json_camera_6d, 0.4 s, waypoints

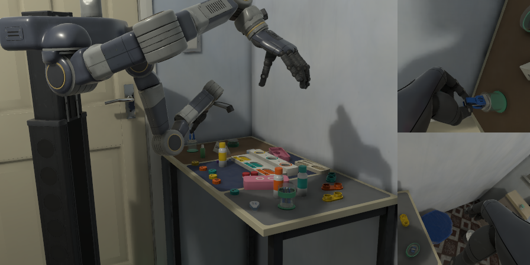R 217 -129 1067, 10 95 28, 84 7 -54, 96, tips 15 -12 123, 21 106 124, 4 106 125, -13 107 122, -28 104 102. L -28 -13 1794, -46 85 24, 1 28 -96, 2, tips 16 -34 124, 17 -58 125, 6 -45 63, -10 -43 56, -22 -42 51. Base. Camera 495, -4 -97 -23
{"right": {"position": [0.217, -0.129, 1.067], "rotation": [0.536, -0.290, 0.793, 0.838, 0.072, -0.541], "gripper": 0.096, "thumb": [0.015, -0.012, 0.123], "index": [0.021, 0.106, 0.124], "middle": [0.004, 0.106, 0.125], "ring": [-0.013, 0.107, 0.122], "little": [-0.028, 0.104, 0.102]}, "left": {"position": [-0.028, -0.013, 1.794], "rotation": [0.888, 0.438, 0.141, 0.013, 0.281, -0.960], "gripper": 0.002, "thumb": [0.016, -0.034, 0.124], "index": [0.017, -0.058, 0.125], "middle": [0.006, -0.045, 0.063], "ring": [-0.010, -0.043, 0.056], "little": [-0.022, -0.042, 0.051]}, "base": [0.000, 0.000, 0.000]}

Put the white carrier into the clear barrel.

{"right": {"position": [0.217, -0.129, 1.067], "rotation": [0.537, -0.290, 0.792, 0.838, 0.073, -0.541], "gripper": 0.096, "thumb": [0.015, -0.012, 0.123], "index": [0.021, 0.106, 0.124], "middle": [0.004, 0.106, 0.125], "ring": [-0.013, 0.107, 0.122], "little": [-0.028, 0.104, 0.102]}, "left": {"position": [-0.027, 0.015, 1.801], "rotation": [0.888, 0.438, 0.141, 0.014, 0.281, -0.960], "gripper": 0.000, "thumb": [0.017, -0.044, 0.121], "index": [0.018, -0.049, 0.122], "middle": [0.006, -0.045, 0.063], "ring": [-0.010, -0.042, 0.056], "little": [-0.022, -0.042, 0.051]}, "base": [0.000, 0.000, 0.000]}
